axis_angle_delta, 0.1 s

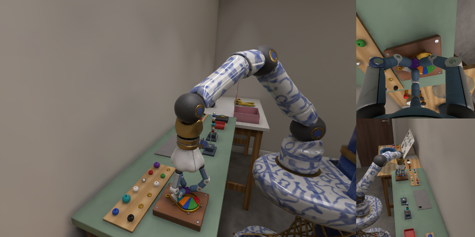R 470 320 46, 1 0 -100, -61 79 0, 19, tips 0 -18 132, 15 8 133, -15 8 133. Base. Camera 397 710 405, 24 -92 -32, -97 -25 1

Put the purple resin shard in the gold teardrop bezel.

position: 0.0 0.0 -0.2; rotation: 0.06 -0.01 -1.00 0.3; gripper: 0.4; thumb: 0.0 0.2 -0.1; index: -0.3 -0.1 -0.2; middle: 0.4 -0.2 -0.3
base: 0.0 0.0 0.0
